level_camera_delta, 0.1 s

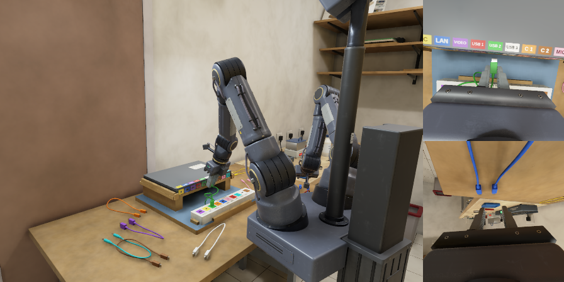R 496 470 1350, 16 59 79, -98 0 20, 38. L 7 431 1122, -27 93 26, 68 0 73, 15. Base. Camera 543, 0 21 98, 100 -2 0

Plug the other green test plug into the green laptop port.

R500500500 L494501504500500500485 B500500500
